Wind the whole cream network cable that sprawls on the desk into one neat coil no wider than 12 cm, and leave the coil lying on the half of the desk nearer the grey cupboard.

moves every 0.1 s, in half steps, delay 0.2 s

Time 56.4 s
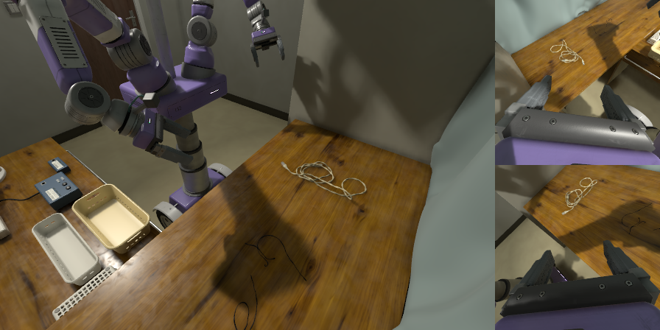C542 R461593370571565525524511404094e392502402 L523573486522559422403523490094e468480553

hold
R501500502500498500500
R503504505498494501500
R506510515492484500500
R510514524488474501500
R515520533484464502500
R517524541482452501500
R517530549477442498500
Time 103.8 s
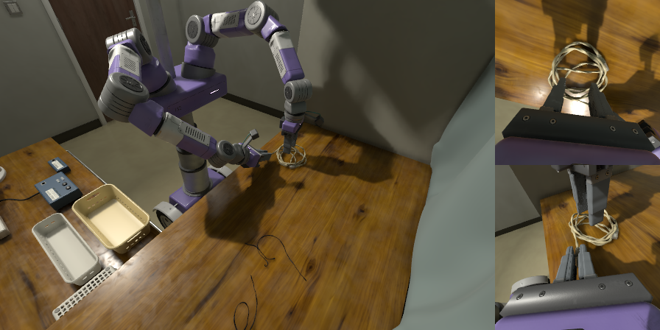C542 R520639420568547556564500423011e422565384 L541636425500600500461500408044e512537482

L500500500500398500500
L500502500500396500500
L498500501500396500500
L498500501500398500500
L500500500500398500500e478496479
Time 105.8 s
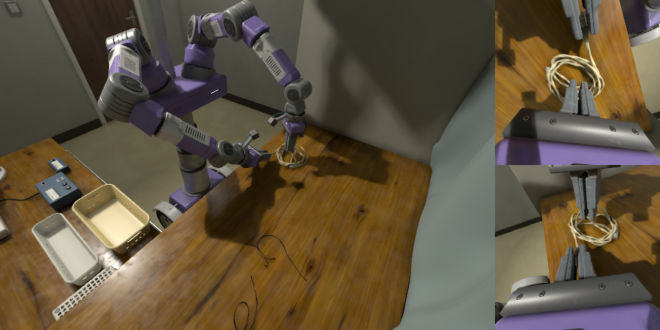C542 R520639420568547556564500423011e422564384 L541636426500600500469500595008e493536465

L500500500500396500500
L498500501500398500500
L500500500500398500500
L500500500500398500500
L500500500500398500500
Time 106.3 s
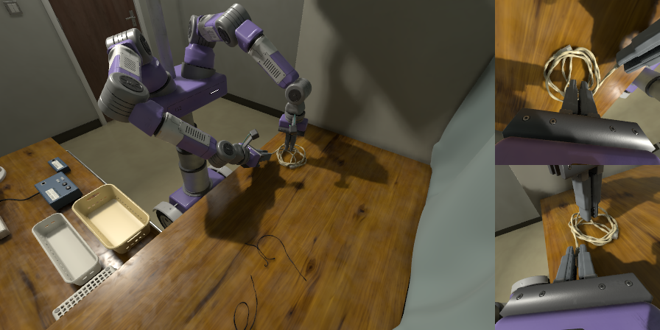C542 R520639420568547556564500423011e422564384 L541636425500600500404500528008e488538462

L500500500502404499500
L500502500502440499500
L500500500500478500500
hold
L500500500
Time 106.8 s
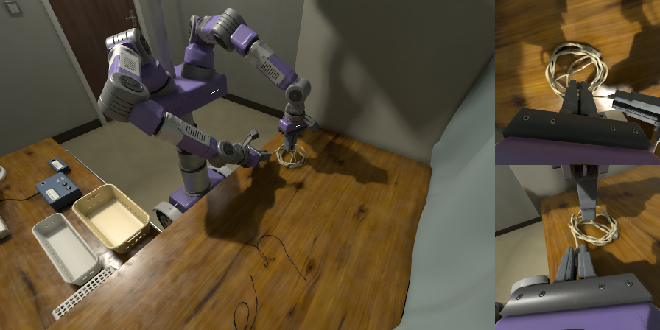C542 R520639420568547556564500423011e422564384 L541636425500600500414500448008e485541459

L498502499499500498492
L493506498
L489512499
L492526500
L496536501
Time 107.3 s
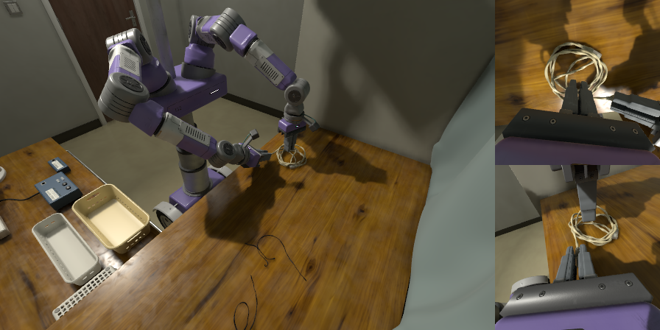C542 R520639420568547556564500423011e422564384 L540637425500600500416500446007e484541459

L498536501
L499530498
L500522500
L502514501500500500540
L504506501500500500540
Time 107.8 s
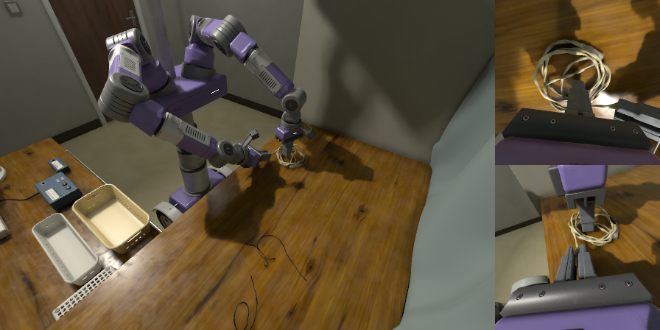C542 R520639420568547556564500423011e422564384 L539645425500600500416500447000e485546458

R499500498 L504502501500502500540
R490500494 L506500500500502500540
R479500489499498502500 L506500500500500500540
R469500485497498505500 L504500501500498500538
R467500484497498505500e480488493 L504500499
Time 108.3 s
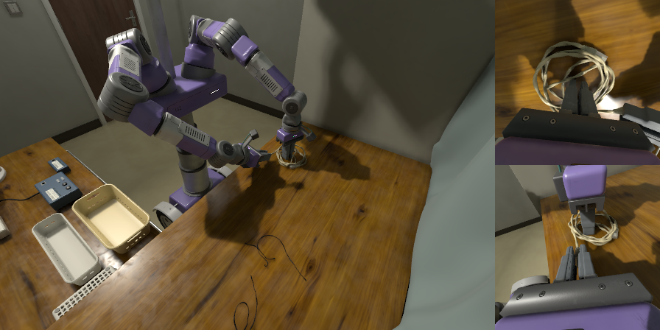C542 R519639419568547556564500423011e421564384 L540647425500600500415500447016e486548459

R469500483499498502500
R474500486499496502500
R485500491
hold
hold
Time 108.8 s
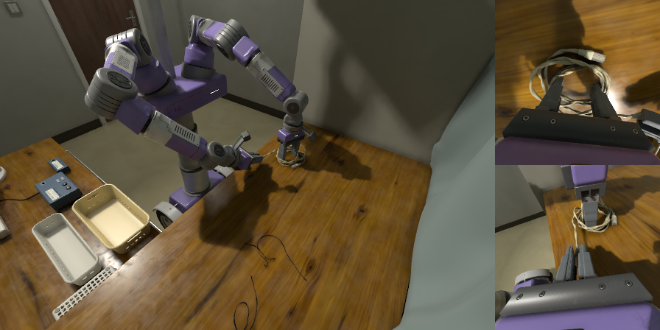C542 R511639415565550557565501424011e416561383 L541647425500600500416500446052e487548459

hold
R488500493498500501500
R476500488
R471500485499498502500
R476500488499498502500
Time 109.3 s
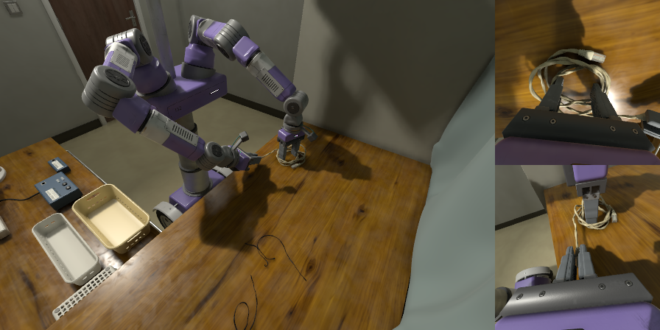C542 R509639414565551556565500424011e415560382 L541647425500600500416500446052e487548459

R481500490497498503500
R483500492
L503500503
hold
hold
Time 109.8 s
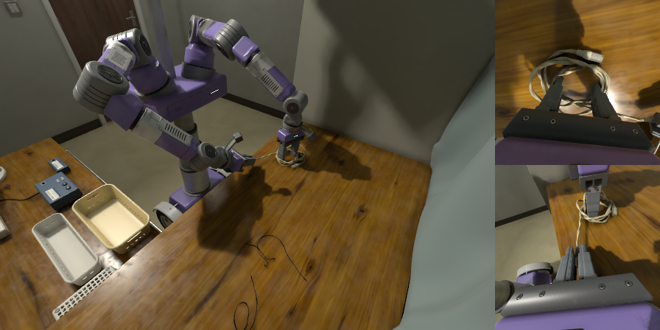C542 R504639412564553556566500425011e412557382 L540647425500600500416500446052e487548459

R499500496 L507500504502540499500
R501500498 L507500504502578499500e507500504
R504502501501500502500 L508502506499592498500
R507502502502500499500 L508502508499594498500
R509502504 L510502508501596498500
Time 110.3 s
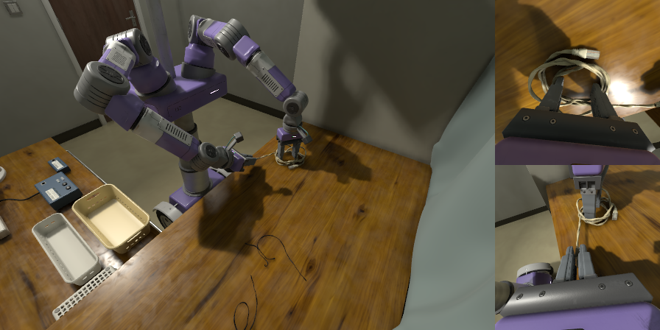C542 R505639412564552557567500425011e412557382 L540647424499600500402499479052e487548459

R511502503500502500500 L512502507501590498500
L513502509501558498500
L513502511501524498500
hold
hold
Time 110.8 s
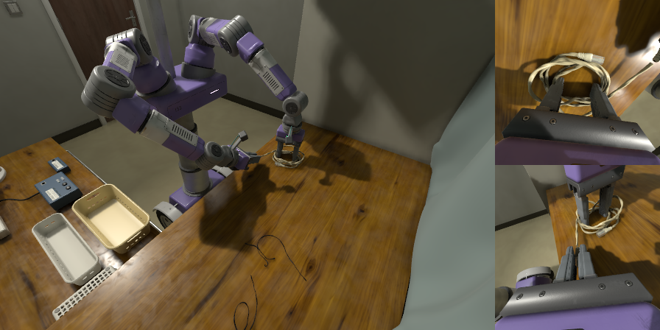C542 R509639416564550558566500425011e415560382 L539647424499600499409499542051e490546461

R501502496499502502500 L514502513501544496500
R511502503500504500500 L514502513501582496490
R516502504 L516502512503598497490
R513500501500504500500 L516502512503600497497
R513500501500504500500 L516500512501598496490
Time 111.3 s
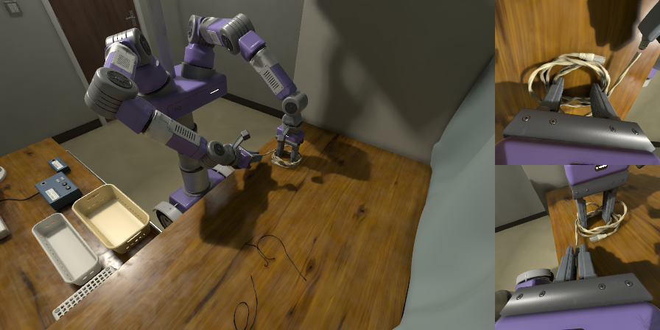C542 R512639418565549558566501425011e416561383 L539647424499600499430500572051e491545462

R514500505 L511500512499592496509
R509502502 L511502510501560498500
hold
L510502508501508498500
L511502510501506498500
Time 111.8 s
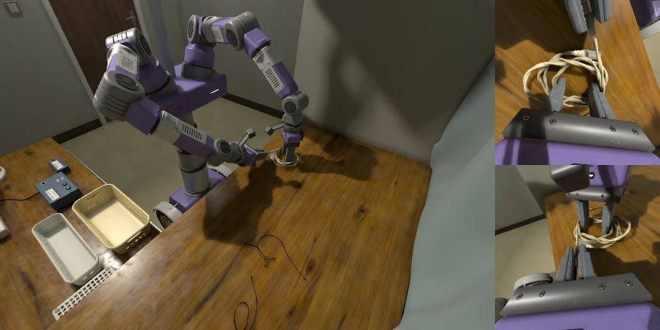C542 R516639421567548557565501424011e420563384 L540647424499600499490501600045e495543465

hold
hold
R501502496500502500500 L511502510501542498500
R509502502 L511502510501580498500
R513502503500502500500 L513502509501596498500
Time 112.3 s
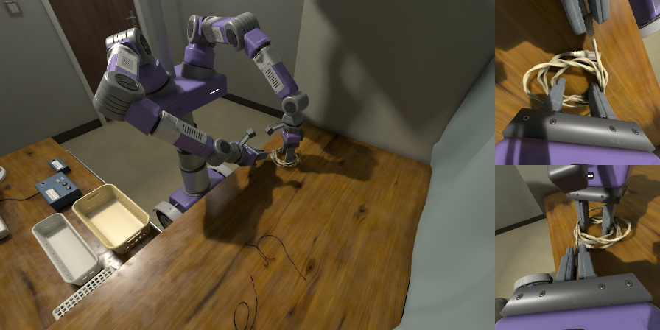C542 R517639421567548557565501424011e420563384 L539647424499600499494501600046e495543465

R511502501500502500500 L515502509501598498500e516500512
R508502498500502500500 L515502511499598498497e515500511
R505502497 L513500509499592498500e518498514
R500502492 L517502508501560498490
R494502491 L517502508501526498505
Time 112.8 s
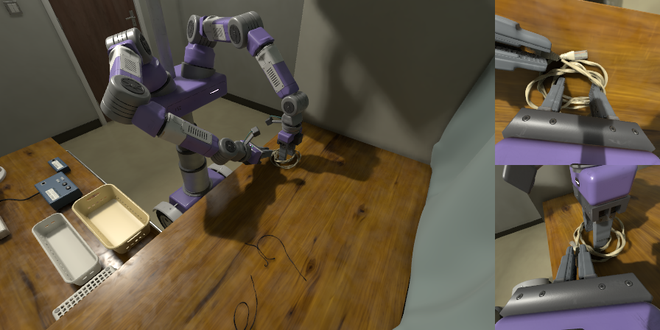C542 R522639424569545557564500423011e422566385 L539647424499600500570501572047e498542467

L509500504499508498511
hold
hold
hold
hold
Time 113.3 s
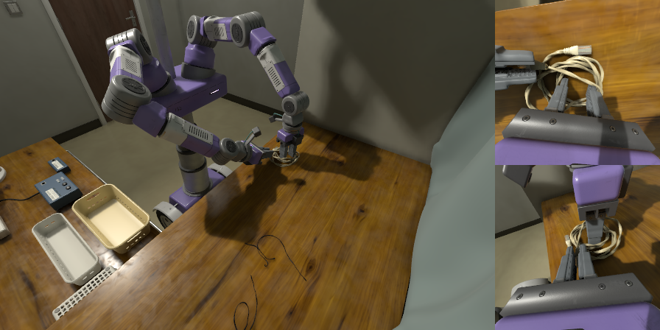C542 R522639424569546556563500423011e423566385 L540647425499600500581501558040e500542468

hold
R495502497500500500500 L512502505499540498500
R499502498 L512502505499578498500
R502502499501494502500 L514500505499594498500
R503502503501488502500 L516500504499596498500
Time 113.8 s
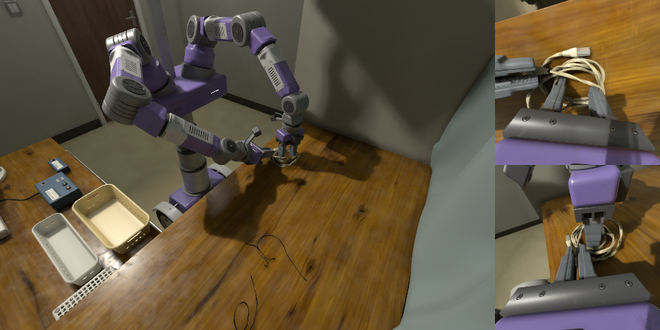C542 R523639424570545556563500422011e423567385 L539647425499600500591501542044e500542469

R505502505500486500500 L516502506499596496500
R505502505500486500500 L517502508501590496500
R501502498 L515502511501560498500
hold
L512502513501510498503
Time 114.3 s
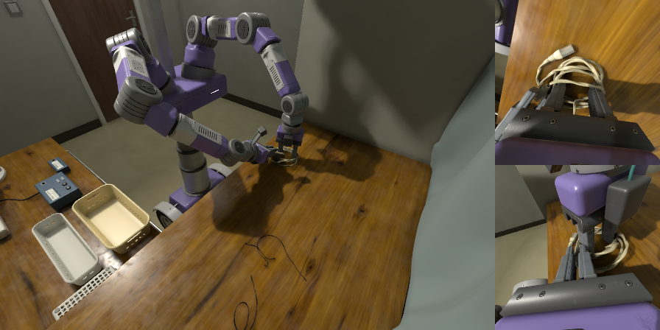C542 R526639428564543563570500428012e429568387 L539647424499600499594500466043e504542472

L512502513501508498503
hold
hold
L512502513503510497503
hold
hold
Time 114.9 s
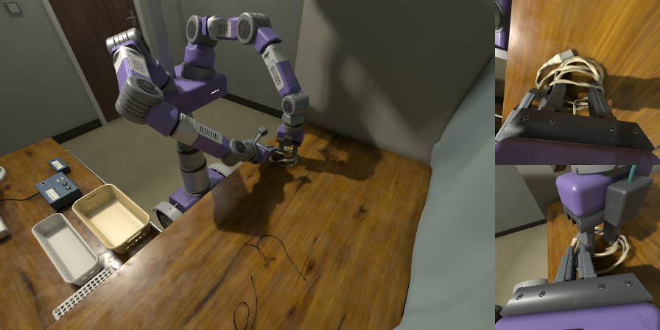C542 R527639428564543563570501428012e430568388 L539647424499600499593501463042e505543473

R500500492498492501500 L512502513501546498503
R510500499498486501500 L512502513501584498500
R516502500498484501500 L512502513502600499503
R515502496496486501500 L508504514502598499500
R508502490496490501500 L504504515502566499500
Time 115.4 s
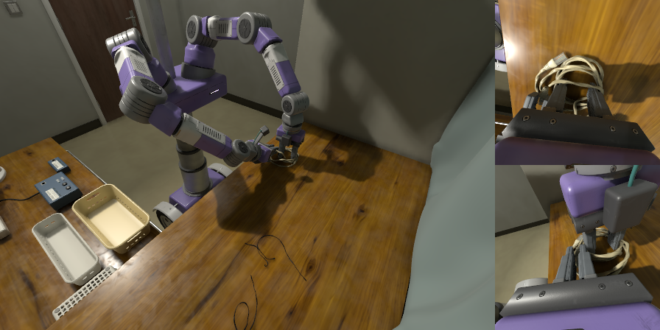C542 R527639429562543566573501431012e433568389 L540646424500600499585500447039e506543474

L502502516504532499500
hold
R502500491498500501500
hold
hold
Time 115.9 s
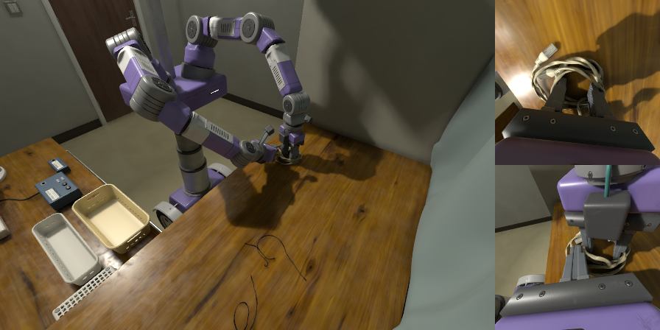C542 R530639431556543571578500438000e437568392 L541646425500600500547500412042e508544476

R500500500500500500500 L500500500500500500500
hold
hold
hold
hold
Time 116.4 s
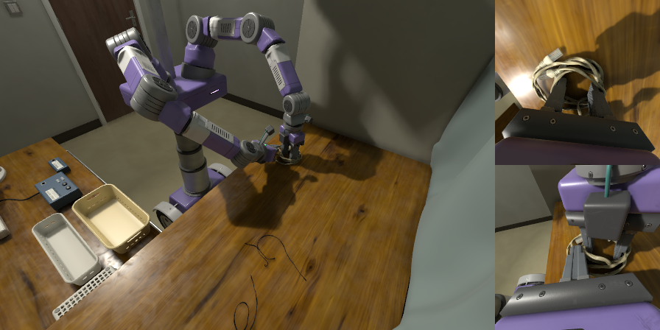C542 R530639431555543571579501438000e438568392 L541647425501600500547500412043e508544476

R484480477
R466462457498502501540
R458454451497506503540
R460456459494510508540
R464458466489516513540
R465462470486518516540
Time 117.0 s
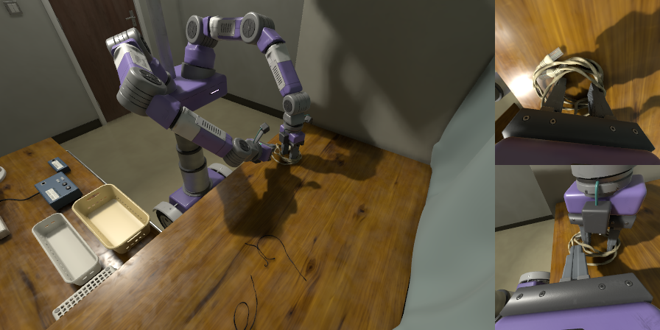C542 R524633424557545569577500436000e431561388 L541647425500600500546500411043e508544476

R464464472486520516540
R464464472486522516532
R461462471486522516500
R466464474485518514500
R479478485490510509500
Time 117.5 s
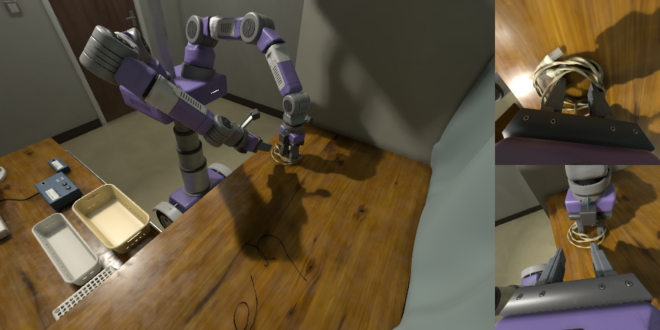C542 R514622415560561552564501423057e422538386 L541647425500600500546500411043e508544476

hold
hold
R502500499500500500500
R500500500
L500500500500494500503
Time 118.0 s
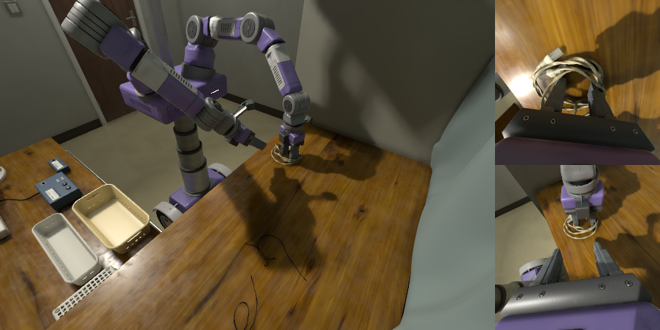C542 R509617411560568542557500418060e419527389 L541647425500600500546500411043e508544476

L500500500500460500500
L500500500500424500500
L500500500500408500500
L500500500500404500500
L500500500500404500500
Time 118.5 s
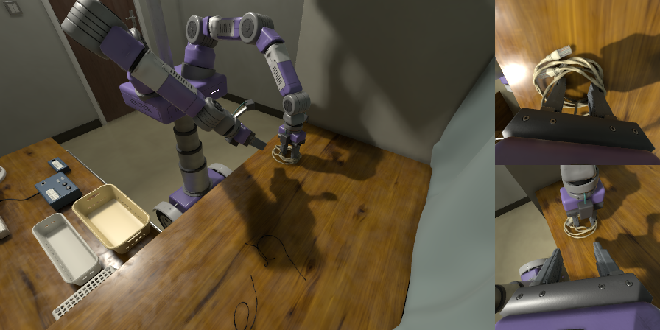C542 R509617411560568542557500418060e419527389 L541647425501600500570500428044e507543475

L500500500500404500500
L498500501500404500500
L498500501500404500500
L500502500498404501500
L500502500498404501500
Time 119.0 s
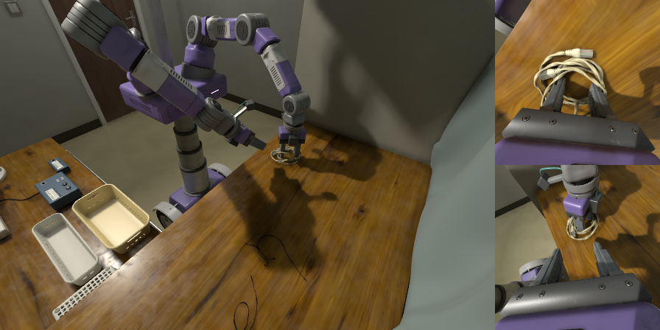C542 R509617411560568542557500418060e419527389 L541646425501600500599499510045e503542471

L500500500500404500500
L500500500500404500500
L500500500500404500500
L500500500500404500500
L499500498498404501500
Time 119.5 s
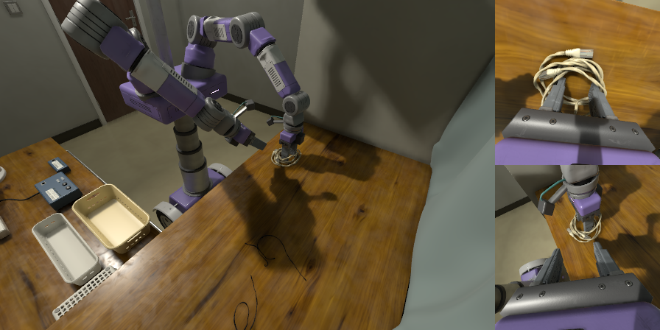C542 R509617411560568542557500418060e419527389 L541646425501600500554500584045e499543468

L500500500498412501500
L500500500500446500500
L500500500500480500500
hold
hold
